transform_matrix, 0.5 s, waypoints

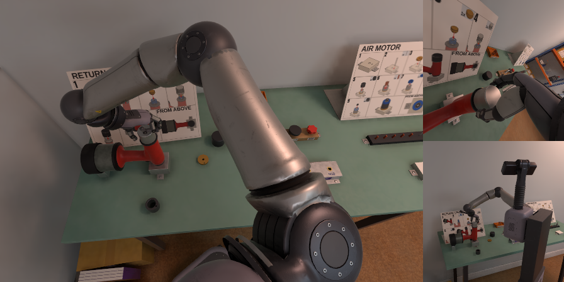R 508 -104 219, -1 0 -100, -8 -100 0, 54, tips 13 6 105, 20 72 105, 5 72 106, -8 34 55. Base. Head -37 57. Camera 108 -43 715, 44 -33 -84, -60 -80 0
matrix: 0.997 -0.076 -0.012 0.508 -0.076 -0.997 -0.001 -0.104 -0.011 0.002 -1.000 0.219; gripper: 0.054; thumb: 0.013 0.006 0.105; index: 0.020 0.072 0.105; middle: 0.005 0.072 0.106; ring: -0.008 0.034 0.055
base: 0.000 0.000 0.000
head: -0.648 0.990

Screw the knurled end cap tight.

matrix: 0.493 0.870 -0.012 0.507 0.870 -0.493 0.000 -0.104 -0.006 -0.011 -1.000 0.219; middle: 0.005 0.073 0.106
head: -0.646 0.989
